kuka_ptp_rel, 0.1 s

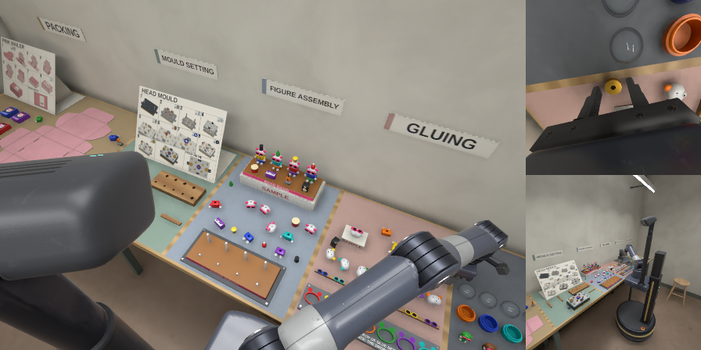R joints 36 73 36 0 71 47, 582 -382 822, -1 0 -100, -99 -13 1, 47. Torso joints 491. Base. Camera -54 -40 1736, 60 31 -74, 46 -89 0

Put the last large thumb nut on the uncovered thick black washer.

PTP_REL {A1 -0.08, A2 0.22, A3 -0.10, A4 0.00, A5 -0.12, A6 0.08}
